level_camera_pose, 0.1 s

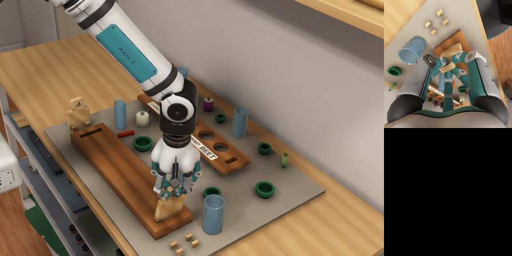R -12 740 804, -3 100 8, -59 -8 81, 9, tips 0 -13 146, 22 -5 145, 5 11 144, -6 11 144, -24 -6 147. Base. Camera 1729, 2 58 82, 100 -4 0
R497685451497600508441492581009t500500500i500500500m500500500r500500500l500500500 B500500500

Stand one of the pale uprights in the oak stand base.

R496686452501600505441497581005t502520487i470506481m486479482r513480484l528508483
